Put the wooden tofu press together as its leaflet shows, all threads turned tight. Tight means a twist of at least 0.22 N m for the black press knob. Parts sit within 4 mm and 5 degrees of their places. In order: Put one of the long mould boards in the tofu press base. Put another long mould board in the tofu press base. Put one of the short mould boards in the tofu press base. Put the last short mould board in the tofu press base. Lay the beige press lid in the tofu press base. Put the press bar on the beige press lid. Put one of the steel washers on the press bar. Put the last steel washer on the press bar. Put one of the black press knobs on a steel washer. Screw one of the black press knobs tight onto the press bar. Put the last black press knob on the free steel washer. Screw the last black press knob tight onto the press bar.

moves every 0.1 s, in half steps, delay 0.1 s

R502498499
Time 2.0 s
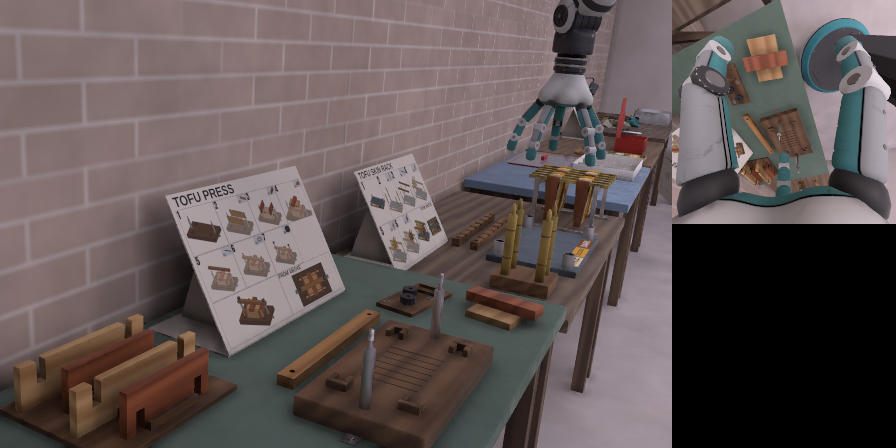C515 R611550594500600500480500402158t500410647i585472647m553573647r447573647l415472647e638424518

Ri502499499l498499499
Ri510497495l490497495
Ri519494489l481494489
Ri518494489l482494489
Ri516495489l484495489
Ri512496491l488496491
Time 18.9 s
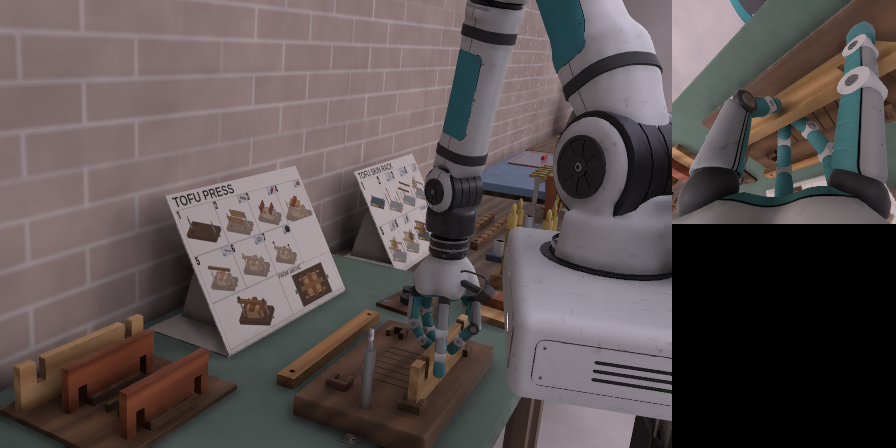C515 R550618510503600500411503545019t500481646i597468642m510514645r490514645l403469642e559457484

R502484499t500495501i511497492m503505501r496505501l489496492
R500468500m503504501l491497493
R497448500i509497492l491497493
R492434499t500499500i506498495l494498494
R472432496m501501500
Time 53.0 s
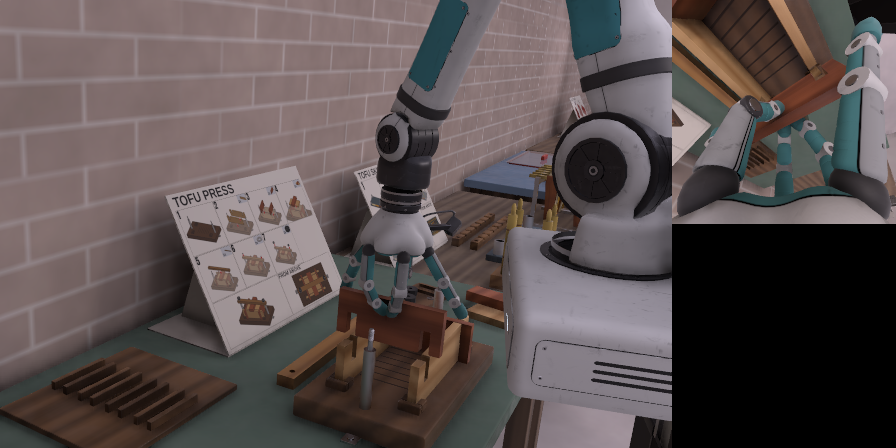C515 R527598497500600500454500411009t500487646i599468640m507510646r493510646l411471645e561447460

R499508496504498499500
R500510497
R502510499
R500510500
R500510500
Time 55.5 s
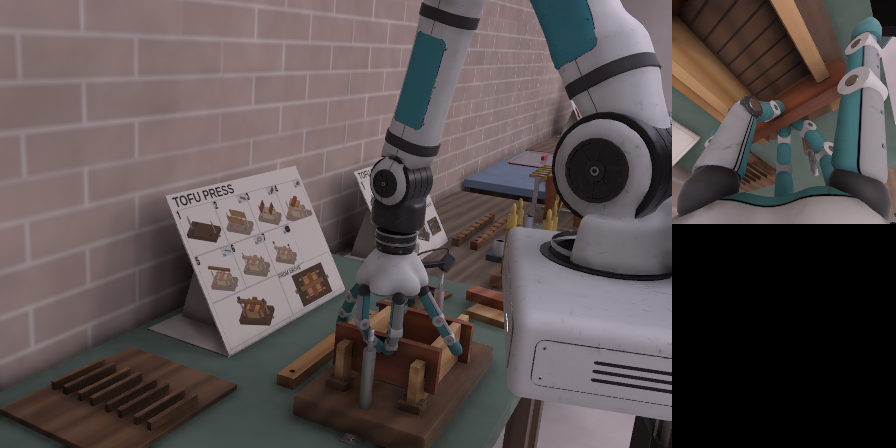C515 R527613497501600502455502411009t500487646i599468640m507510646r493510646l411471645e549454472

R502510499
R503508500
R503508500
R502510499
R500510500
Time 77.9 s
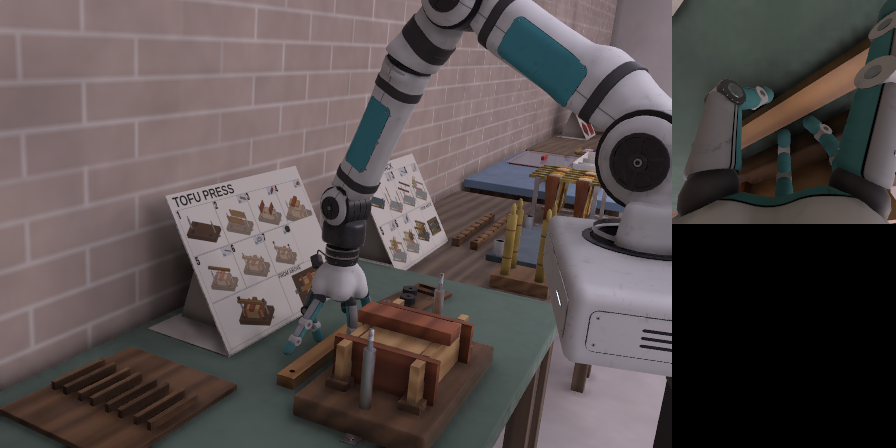C515 R509636547500600500589500455050t500467647i613464629m519527647r481527647l389464631e545485512

Rt500511500m493490500r507490500l498499498
R502498499t500504498i499500500m497496498r502497498
Rt500513492i497500503m493490493r507490493l501500500
Rt500524484i494501505m487482486r512482487l504501503
Rt500530480i494502505m486478484r514479485l507502506
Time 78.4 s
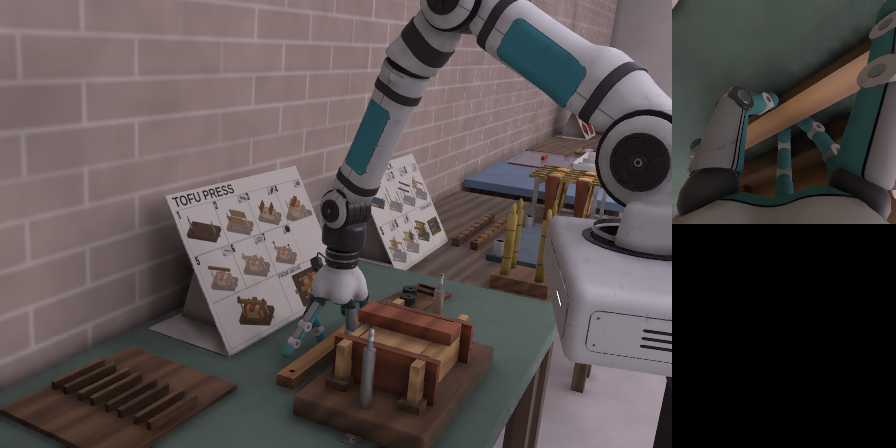C515 R509637547500600500589500455032t500475646i612464630m513519646r487519646l389464631e545486512

Ri494502505m488479486l506502505
Ri494502505m493479488r508480488l504501503
Ri494502505r507479488l503501502
Ri494502504m494479488
Ri494502504m494478488r506478488
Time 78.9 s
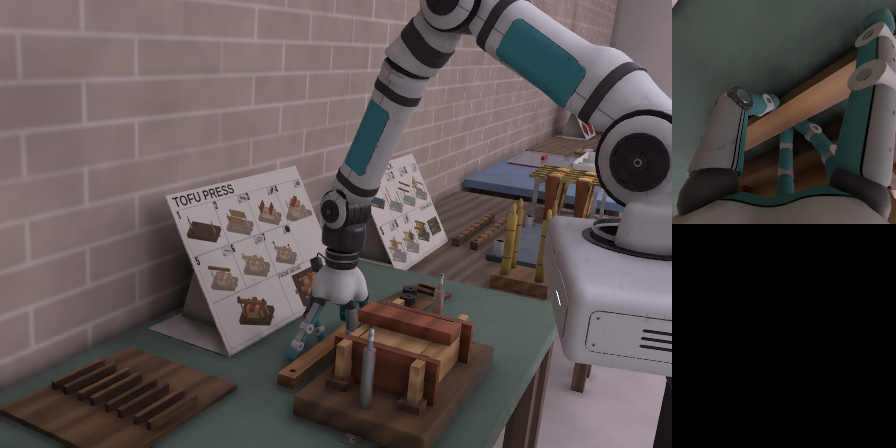C515 R509637547500600500589500455027t500477645i603466637m509518644r491519644l399467640e545486512

hold
Ri494502503m495478488l498499499
R502496499
Ri496502502m496477488r505478488
Ri495502502r504477488l499500499
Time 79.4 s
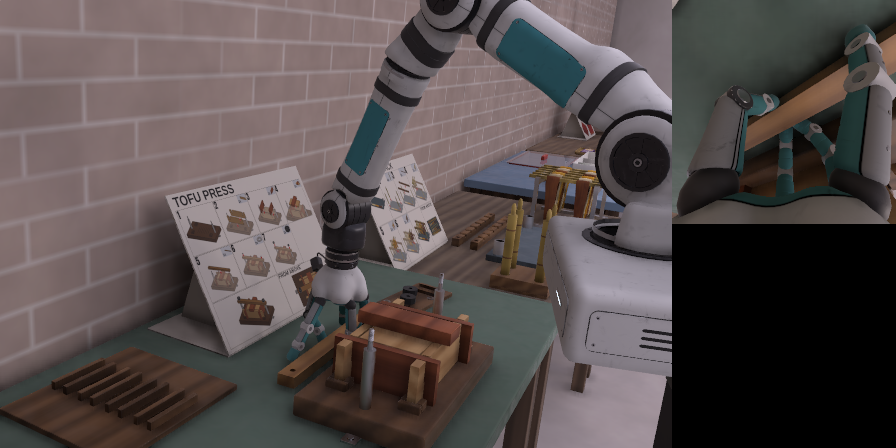C515 R509637547500600500589500455026t500477645i593470643m510518644r490518644l401467641e545486512

hold
Ri496501502m497477488r503477488l501501500
R502490499l503501502
R502478499m498477488r503477488l504501503
R502456499r502477488l505502503
R503432498m499477489l501500501
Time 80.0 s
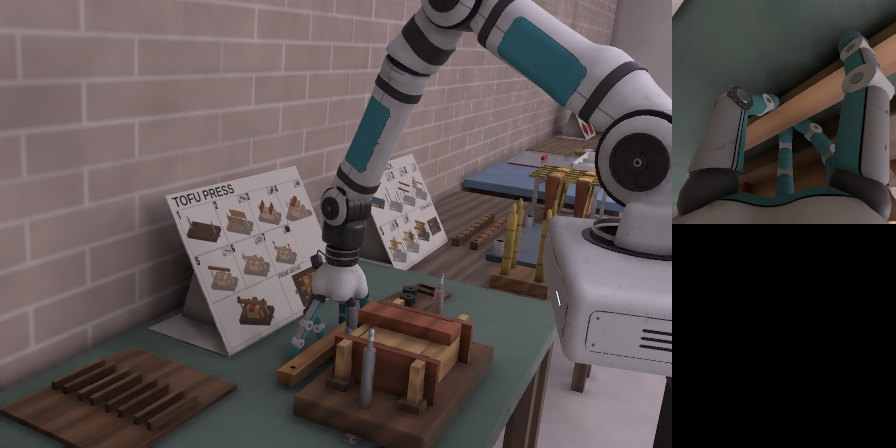C515 R509634547500600500589500455026t500476645i589471645m510518644r490518644l403468642e546482511

R505410494r501477489l498499498
R512394486m500477489l498499499
R522388476l497499498
R533390464
R547402449m501477489r500477489
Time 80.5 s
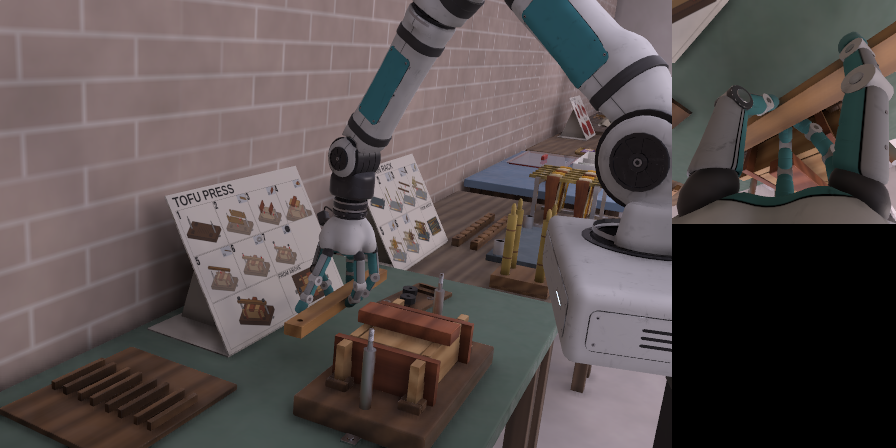C515 R512608543499600500589501455027t500476645i589471645m510518644r490518644l403468642e559462498

R559416435
R568436426m502477489r499477489
R575456419
R572480423
R563502434t500529480m503477489r497477489
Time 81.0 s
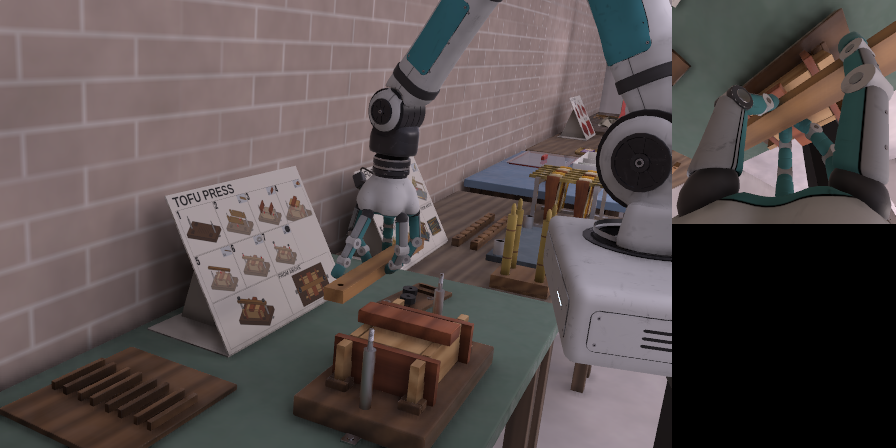C515 R527591527499600500589501455027t500476645i589471645m510517644r490518644l401468640e574449482

R546518452
R524524472
R510520490m504477490r497477490
R503510498
Rt500530480m505477491r496477490
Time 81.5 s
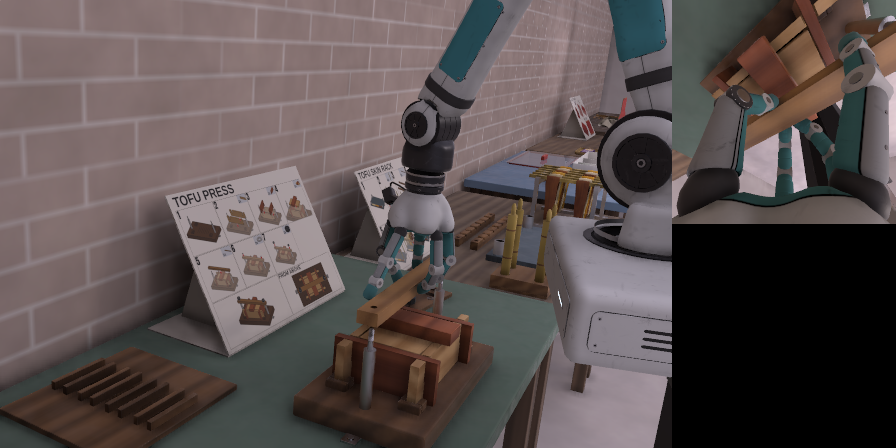C515 R537595515500600500589500455027t500476645i589471645m510517644r489517644l401468640e578447478

hold
hold
Rm506477490r495477490
hold
R501500502r494477490
hold
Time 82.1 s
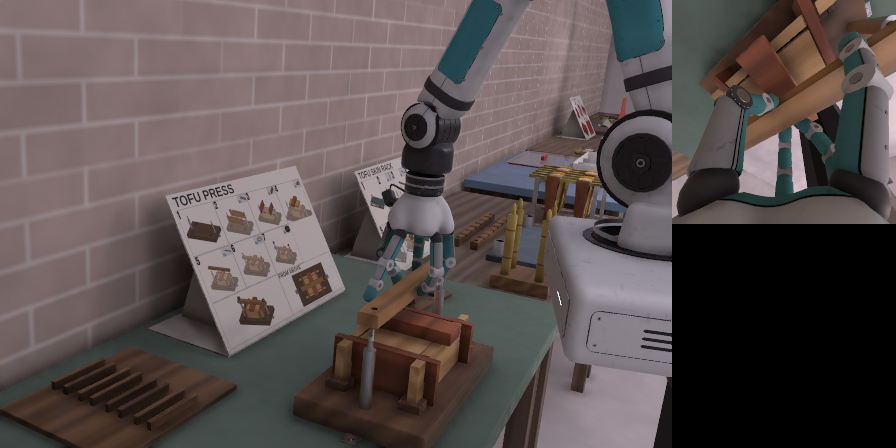C515 R537595515500600500589500455027t500476645i589471645m511517645r489517644l401468640e577447478

Rm507477490r493477490
hold
Rm508476491
Rt500530479r492477491
R503502500501500502500
R504508499504502502500
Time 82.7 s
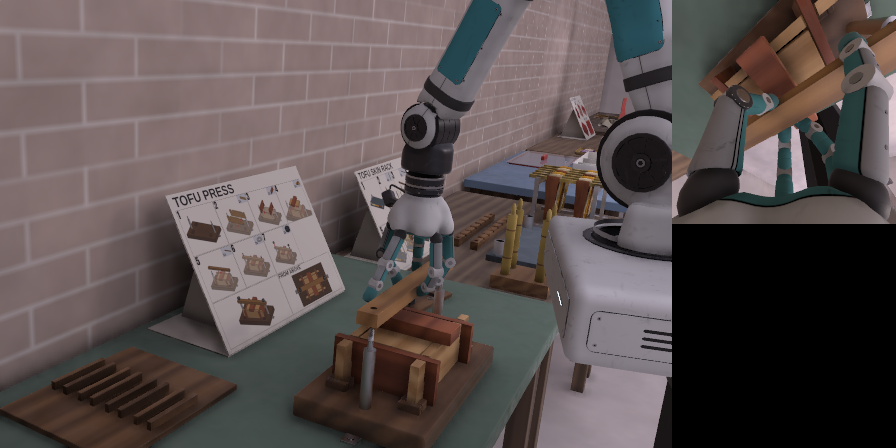C515 R537596515500600500589500455027t500476645i589471645m512517645r489517644l401468640e577447479

R504510499
R502510499t500531479m508477490r492477491
R502508499
R500508500
R503508500
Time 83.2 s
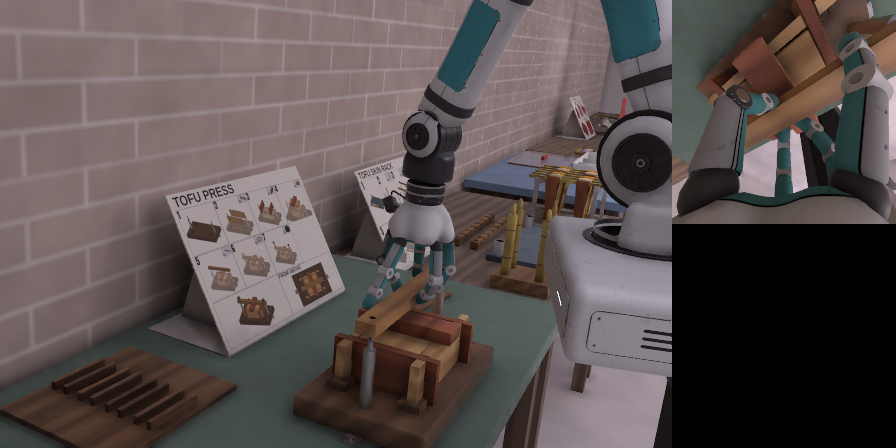C515 R538599515499600502589502454028t500475646i589471645m513517645r487517645l401468640e575448480

R503510500
R502510499
R500508500
R501506502
R503506500
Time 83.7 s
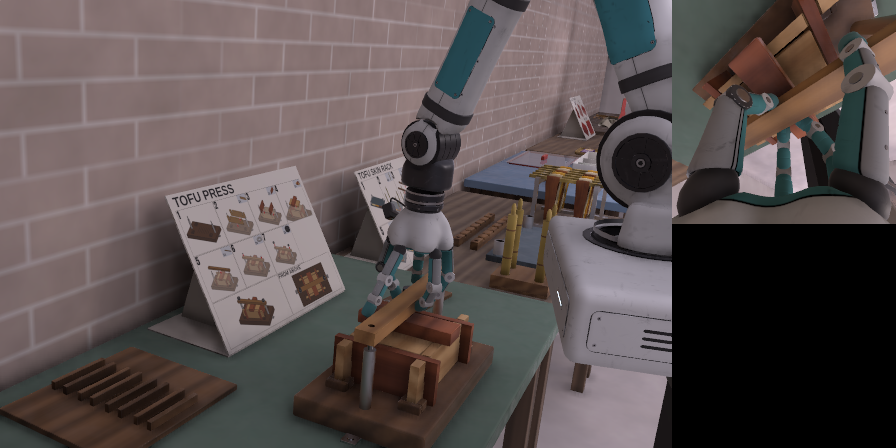C515 R538602515499600502589502454028t500475646i589471645m513517645r487517645l401468640e573449482

R502504499
R500502500
hold
R504500499
R504502499
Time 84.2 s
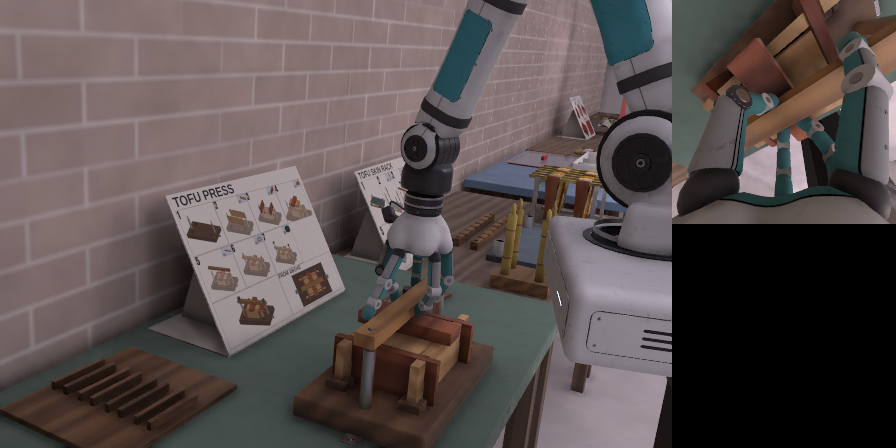C515 R538603515499600502589501454028t500475646i589471645m513517645r487517645l401468640e572450483

R502504499
R500506500
R500508500
R503508500
R503506500
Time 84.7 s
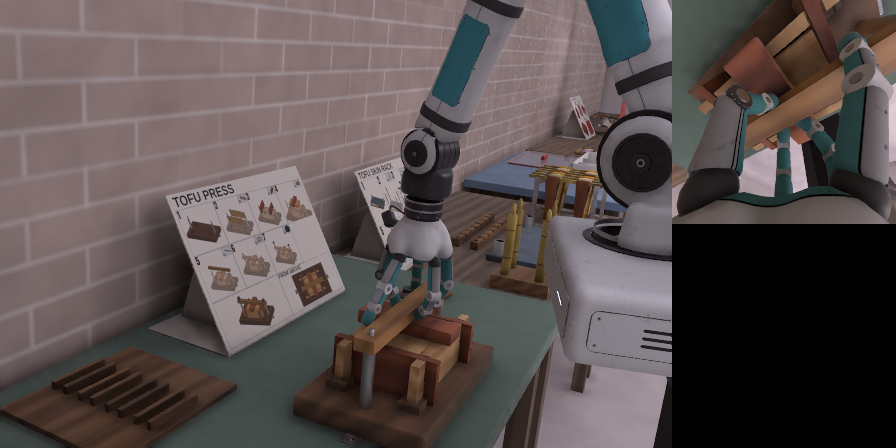C515 R538605515499600502589501454028t500475646i589471645m513517645r487517645l401468640e571451485

R500504500
R500500500
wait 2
Rt500520489m502486495r498486495
Rt500504498m501497499r499497499
R502498499t500499500m501500500r499500500
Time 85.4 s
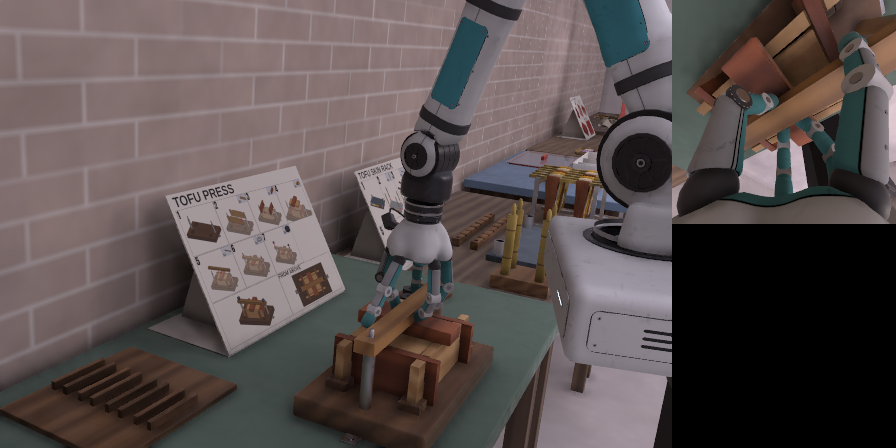C515 R538606515499600502589501454029t500475646i589471645m513517645r487517645l401468640e570451485

R500496500m501501500r499501500
R501496502t500500499
R501494502m501500500r499500500
R502490499t500497500m503503500r497503500
R502486499t500491500i511497494m507509500r493509500l494498495
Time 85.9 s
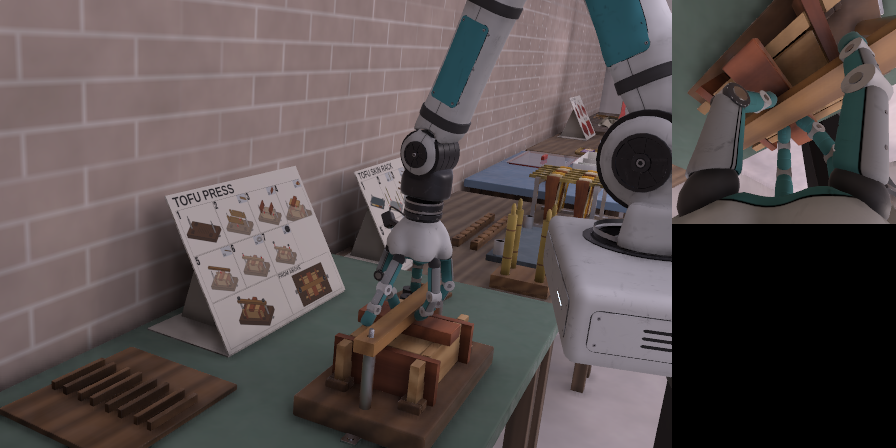C515 R538605515499600502589502454033t500472646i589471645m514519646r486519646l401468640e571451485

R503480500t500487500i516495491m509512500r490513500l491497493
R503476500t500487501i518494488m509513501r491512501l493498494
R502470499t500488501i512496491m507511501r492511501l494498495
R502468499t500489501i509497492m507510501r493510501l495499495
R502474499t500489500i506498495m507510500r493510500l493498494
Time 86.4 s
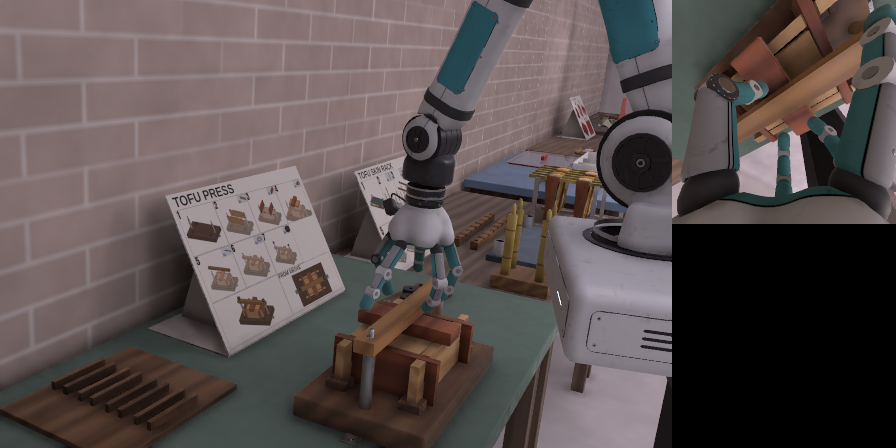C515 R538598515499600502589502454072t500454647i608465633m526535647r474535646l393465634e576447479

R503484500t500489500i504499496m507510500r493510500
R501492502t500490500m506509500r494509500
Rt500495500i501500499
hold
hold
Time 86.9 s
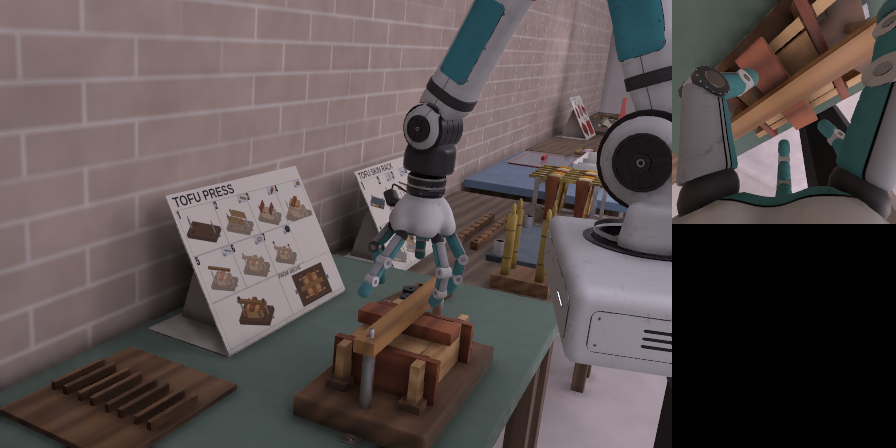C515 R538596515499600502589502454099t500442647i613464629m534546647r466547647l387463629e578447478

Rm501501500
Rt500495501m503504501r497504501
Rt500485502m509513502r491512502
Rt500474501m514519501r486519501
Rt500476500m514519500r486519500
Rt500483498m511515498r489516498
Rt500492498
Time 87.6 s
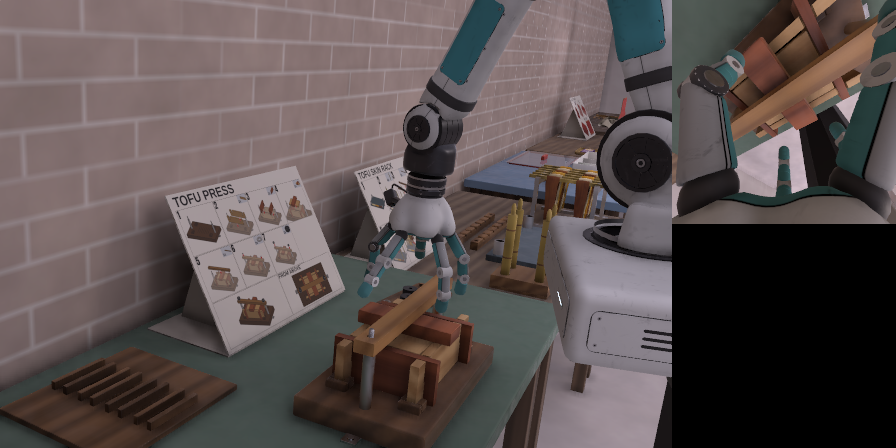C515 R538596515499600502589502454143t500418649i612464629m546564649r454564648l387463629e578447478

Rr497504499
Rt500498499
Rt500505500m500499500r500499500
R502486506500496500500t500510500m497496500r503496500
R502474516500488500500t500513500m495494500r505493500
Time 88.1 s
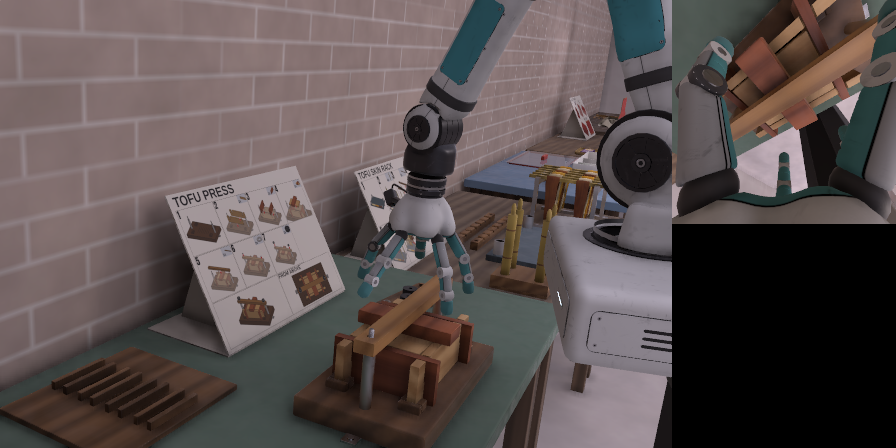C515 R538596515499600502589502454158t500411647i612464629m552572647r447573647l387463629e578447478

R499468540500474500500t500510500m494492500r506492500
R500470564499458498500t500507499m494492499r506492499
R499476587499444498500t500505499m494492499r506492499
R500486602500434500500t500504500m494492500r506491500
R499494607502430499500t500505500m494492500r506491500
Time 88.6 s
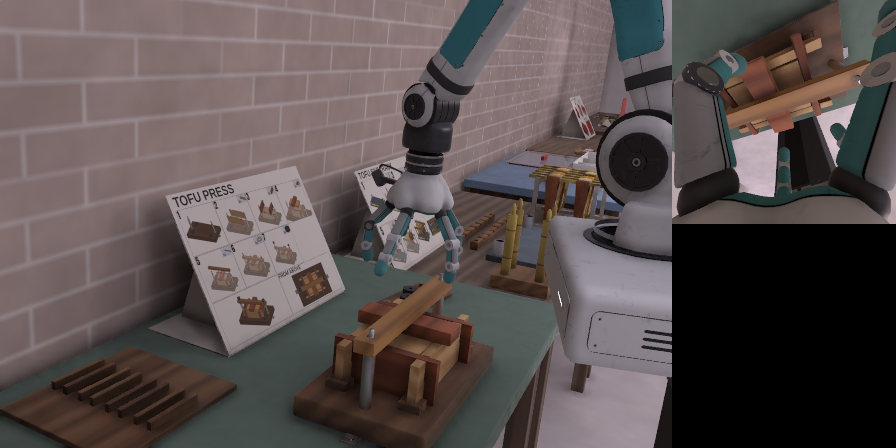C515 R537588529499600501599501483132t500427646i612464629m544560647r456561647l387463629e580447480

R500500606502430499500t500506500m494491500r507491500
R500506606502430499500t500507500m494491500r507491500
R499512607502430499500t500507500m494491500r507491500
R498520606502430499500t500507500m493491500r507490500
R499526604502430499500t500508500m493490500r507490500
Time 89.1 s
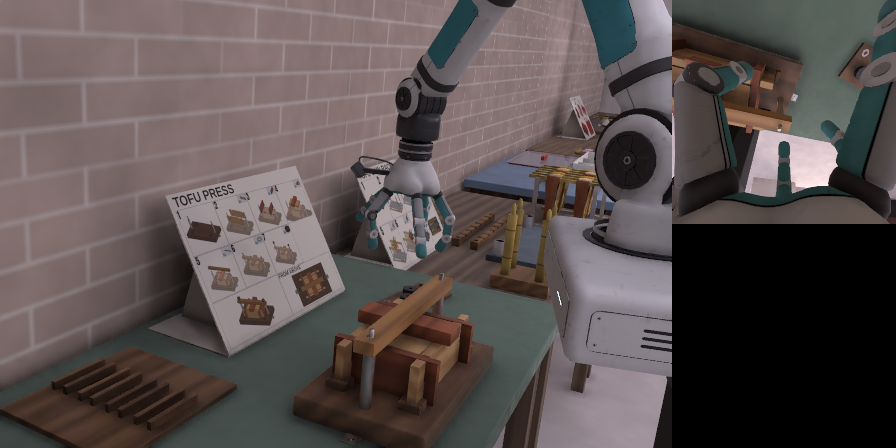C515 R537590561500600500585500553103t500437646i612464629m534547647r467546647l387463629e574457501

R499532604502430499500t500508500m493490500r507490499
R499538604501430502500t500508500m493490496r507490495
R500552602501430502500t500509500m493490492r507490491
R500564599502432499500t500510500m493491489r506491489
R499580590502440499500t500511497m494492489r506492490
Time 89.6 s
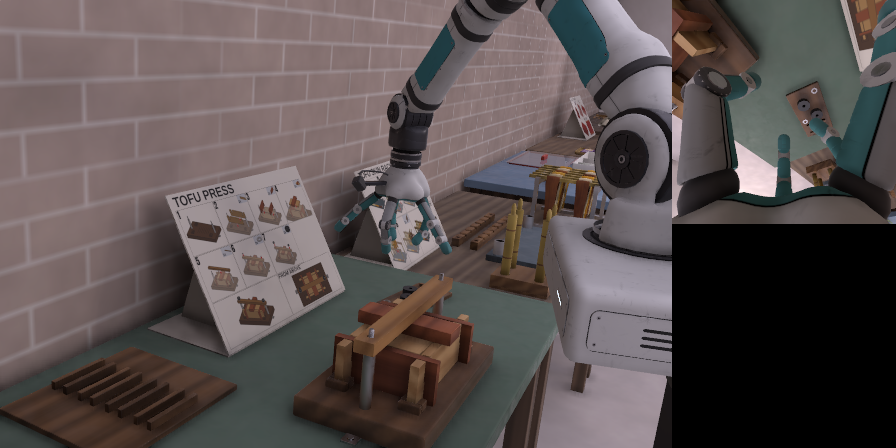C515 R536600587500600499540501592073t500448646i612464629m524533643r476532642l387463629e571471518

R498592576501448502500t500511493m494492493r506492494
R499596553501464502500t500511490m494492496r506492497
R500590530503478500500t500510489m494491499r506492499
R501570512t500510493m494491500r506491500
R501546502503496500500t500510496m497496500r503496500
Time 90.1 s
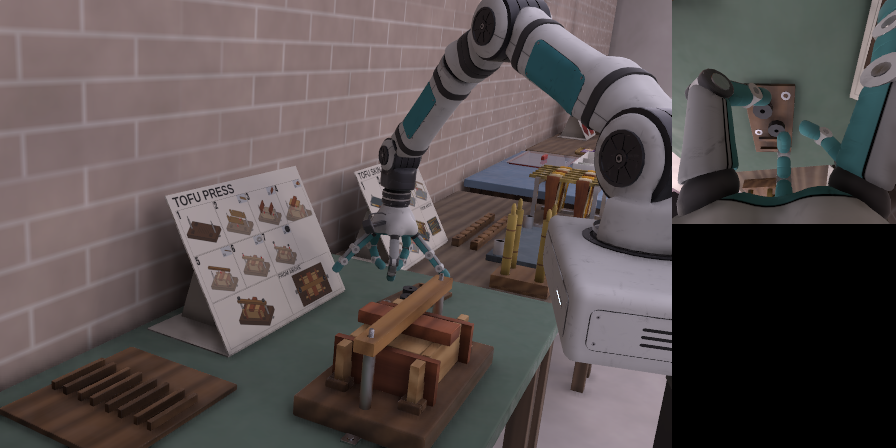C515 R536624606500600499499501600041t500465637i612464629m515521633r485520633l387463629e567497534

R502522499t500508499m497496500r503496500
Rt500506500m498497500r502497500
Rt500505500m498497500
Rt500506500
Rt500506500
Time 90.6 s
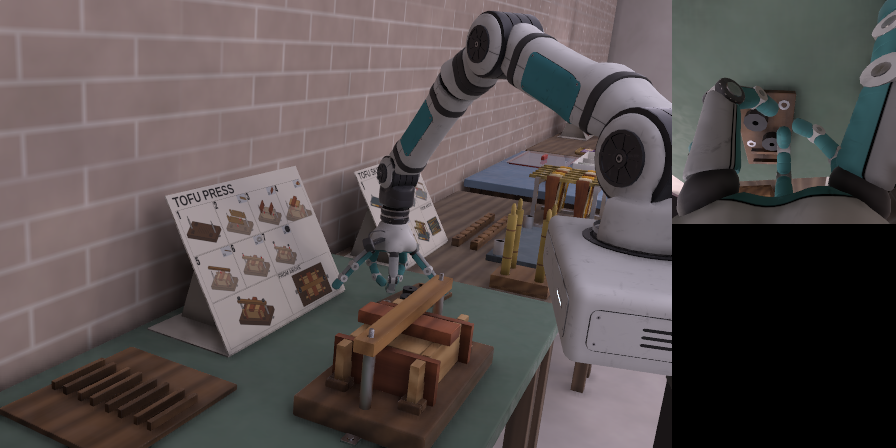C515 R536631606500600500497500600021t500478633i612464629m510514633r490514633l387463629e566501536

Rt500501499
R500496497t500502498i499500501m498498498r502498498l501500501
R501496494t500502500i500499500m500500499r500500499l500500499
hold
Ri501500500m501501501r499501501
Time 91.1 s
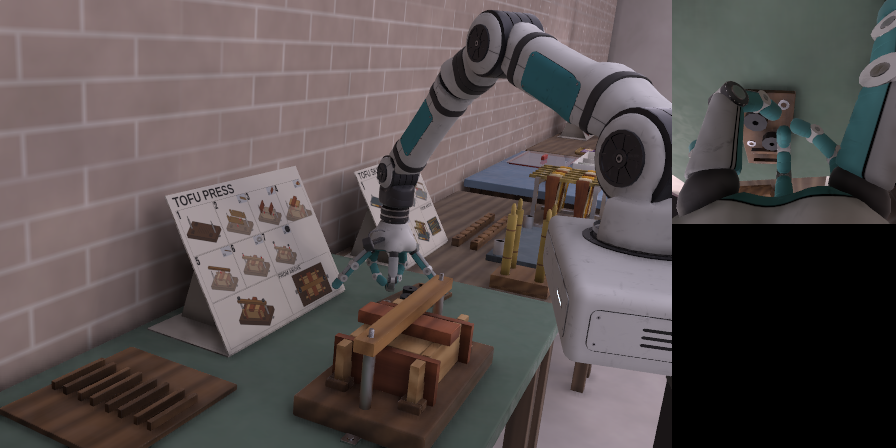C515 R536631606500600500497500600016t500483632i612463629m509513632r491512632l388464630e566501535

Rl497499497
Rl496499496
R502504499l496499496
R503516500l496499496
R503526500
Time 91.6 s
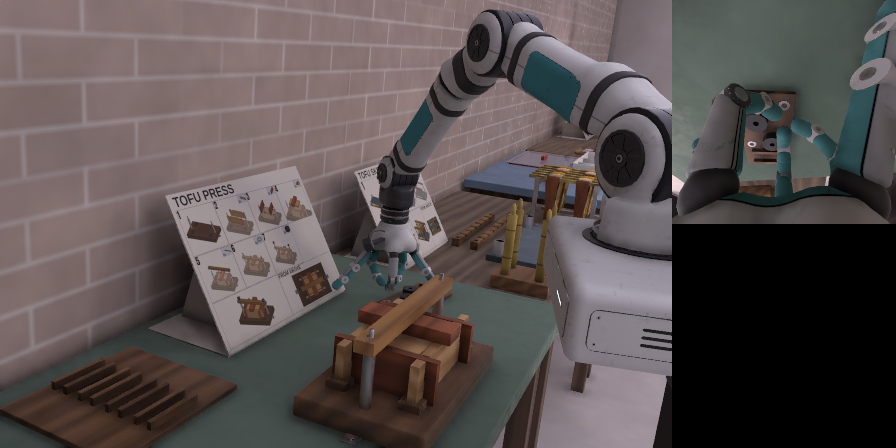C515 R536631606500600500497500600017t500484633i612464630m510513633r490513633l390464632e566501535

R503528500
R502524499
R500518497
R500512497
R502504499
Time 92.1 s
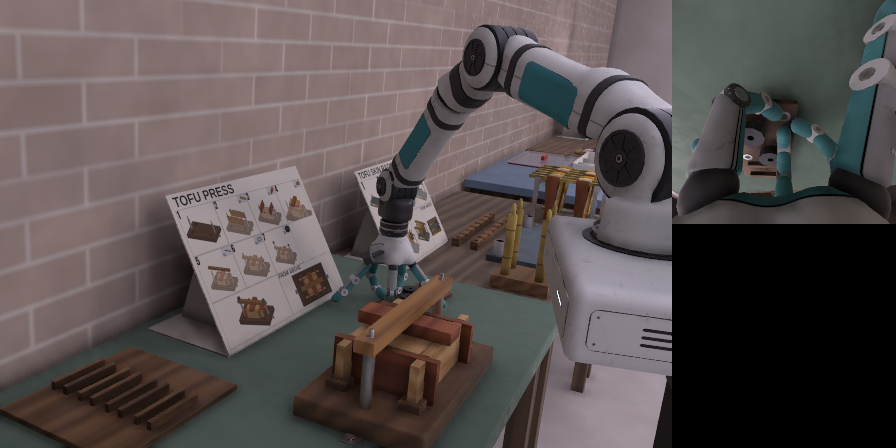C515 R536639606500600499497501600017t500484633i612464630m510513633r490513633l389464631e566507537

hold
hold
Rt500504500m498497500r502497500l498499498
Rt500505500m497496500r503496500
R500502497t500505500
Rt500505500m497496500r503496500
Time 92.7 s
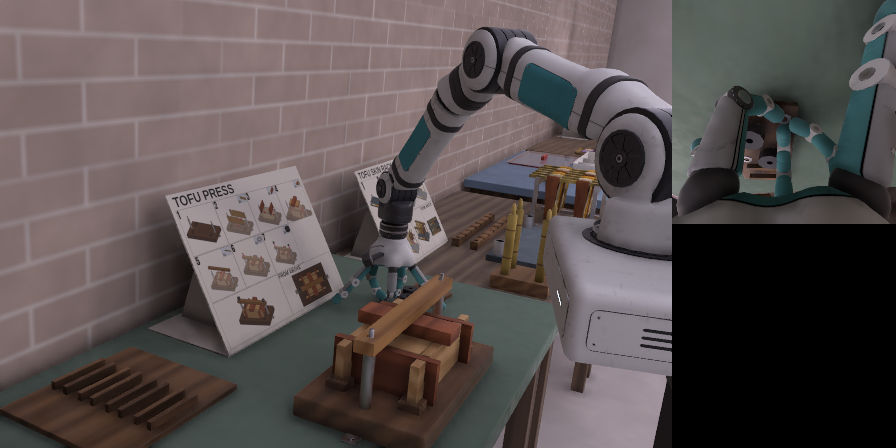C515 R536639606500600500497500600010t500487633i612464630m508511632r492511633l389464631e566508537

R502502496t500501499m499499499r501499499
R502502496t500503497i499500501m498498497r502498497l501500501
Ri496501504m498497496r502497496l504501504
Ri494502505l506502505
Ri493502506m498497498r502497498l507502506
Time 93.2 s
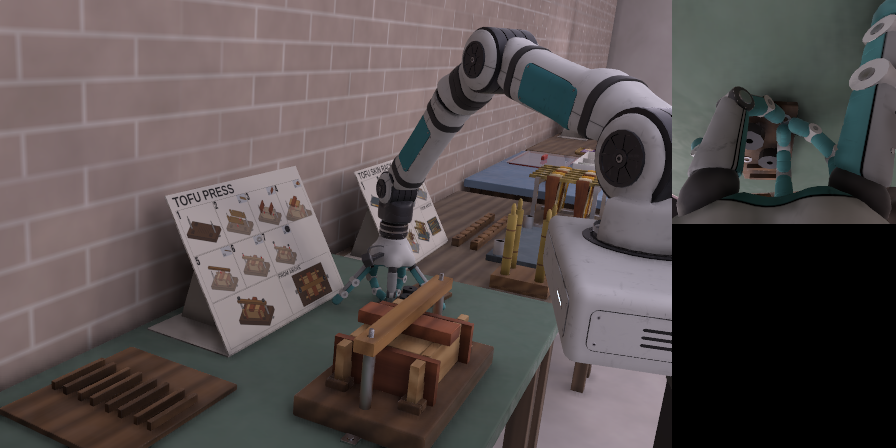C515 R536639606500600500497500600010t500488632i608465633m508511632r492511632l392465633e566507537

Ri494502505l506502505
Ri494502504l505502504
R500494497i497501502l503501502
R500486497
R502468499i497501502l501500500
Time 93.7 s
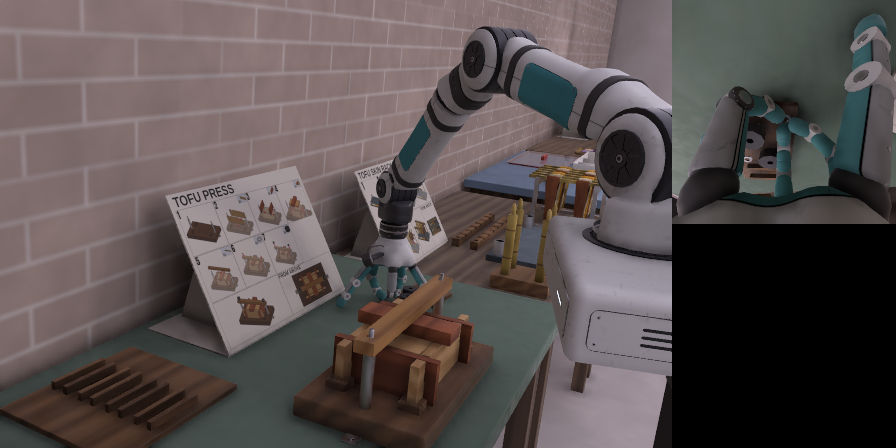C515 R536638606500600500497500600010t500488633i601467639m508511633r492510633l399467639e566507537

R502450499l503501502
R502432489
R500412476i497501501l504502503
R496400456
R492400434i498501501l501501501
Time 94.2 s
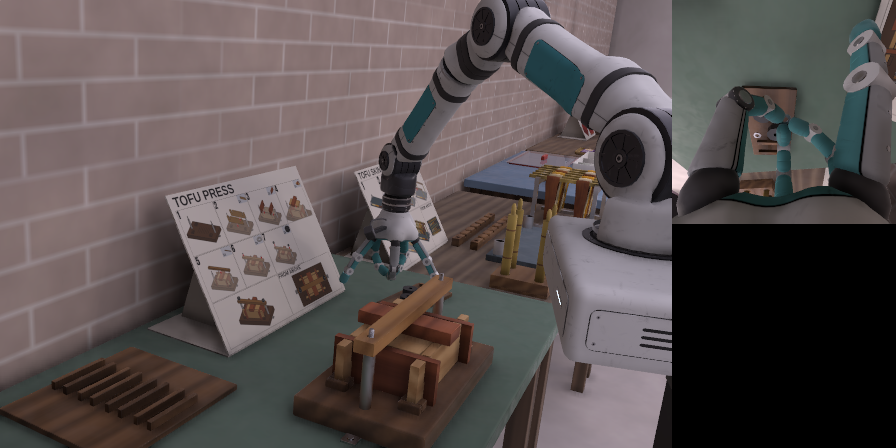C515 R536619601500600500497500600010t500488633i596469641m508511633r492510633l403469641e567489530

R491410415i497501502
R488422402
R487434393l499499499
R488442388
R487450383
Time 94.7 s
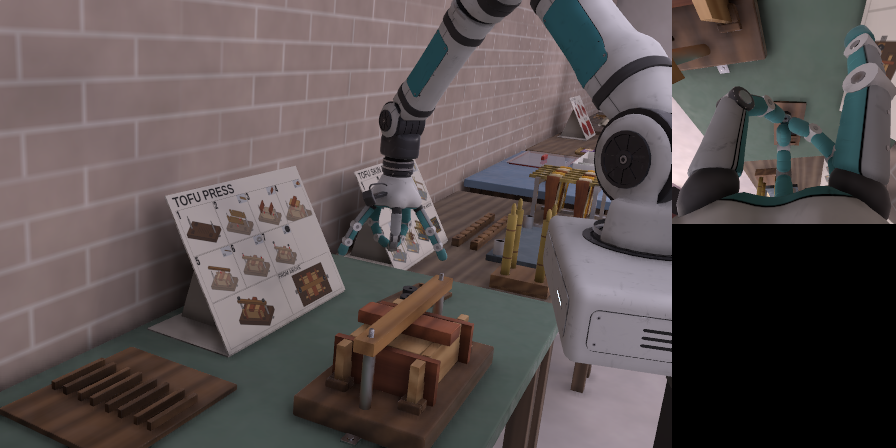C515 R533600578500600501497499600010t500488633i594470643m508511633r492510633l402469641e569470515

R486456382l501500500
R486462379
R486468379
R485472377l503501502
R485478377
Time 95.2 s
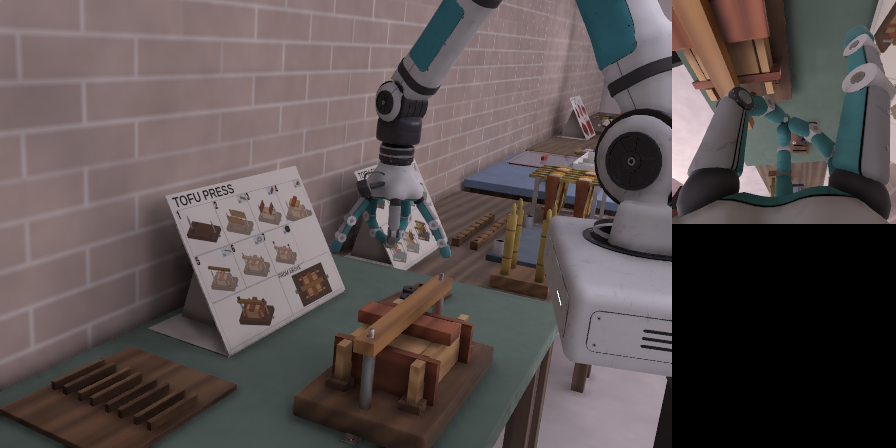C515 R528590546500600501497499600010t500488633i594470643m508511633r492510633l403468641e572454494

R487484376498500501500
R486488375
R486494375
R484502376
R484510379
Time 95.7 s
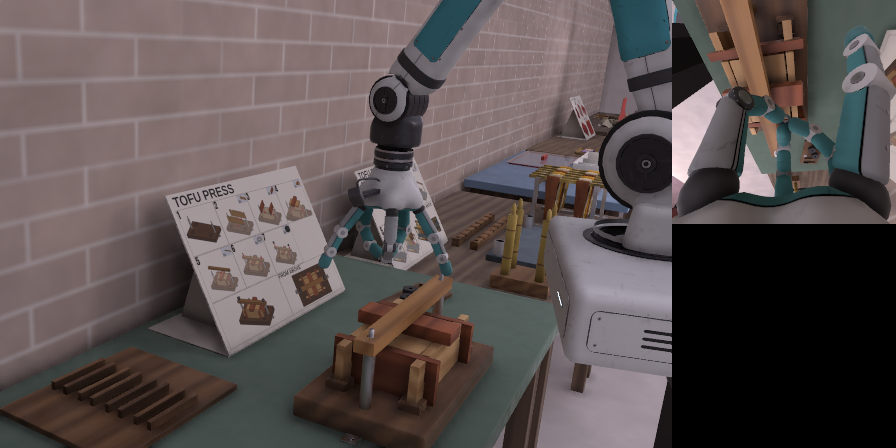C515 R524587509500600501497499600010t500488633i594470643m508511633r492510633l406469643e578445473

R485520380
R489532392
R489542414
R493546443
R496544471
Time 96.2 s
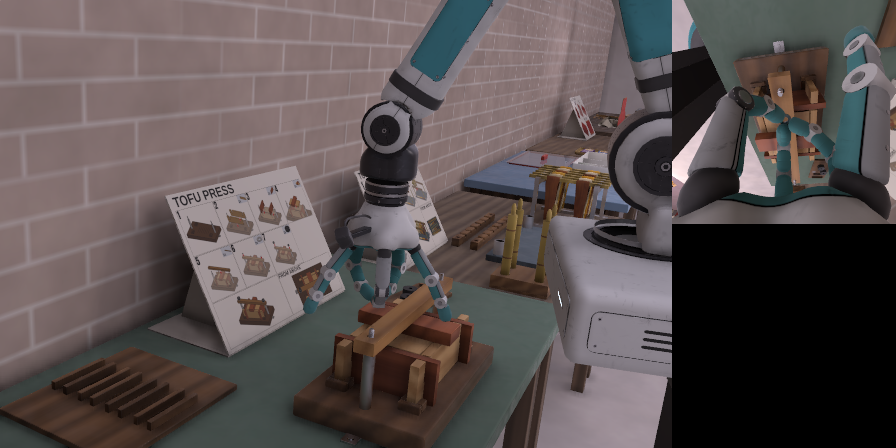C515 R521594485500600501497499600010t500488633i594470643m508510633r492510633l406469643e574446467

R500532490
R500514497
hold
R503500500
hold
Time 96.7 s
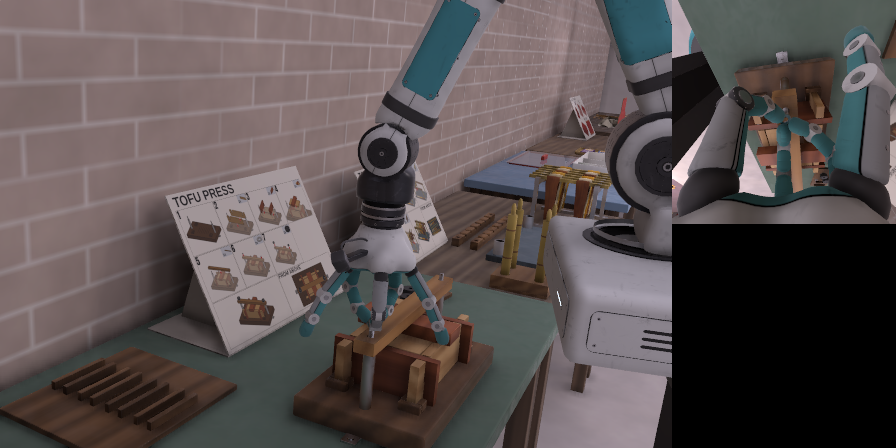C515 R520600482500600500497500600010t500488633i594470643m508510633r492510633l406469643e567448468

R502502503
R501504504
R502506503500502500500
R501506502500506500500
R501506502500516500500
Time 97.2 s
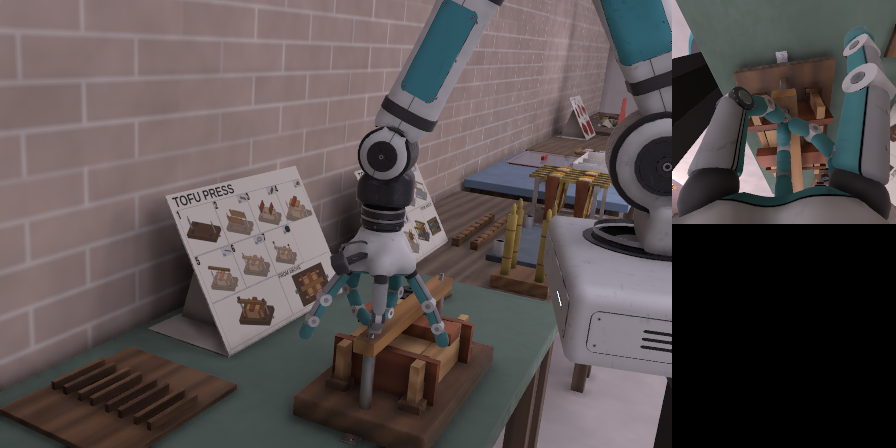C515 R520601483500600500498500600010t500488633i594470643m508511633r492510633l406469643e566449469

R501504502500526500500
R503502500500534500500
R503502500500536500500
R503502500500536500500
R500502500500536500500
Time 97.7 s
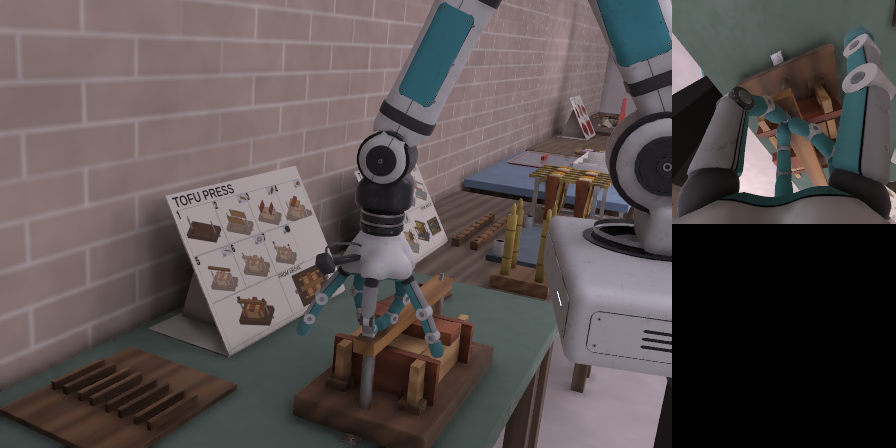C515 R520603483500600500529500596010t500488633i594470643m508510633r492510633l406469643e564449469

R500502500500534500500
R501504502501530502500
R503508500501524502500
R503508500498516501500
R501506502498508501500
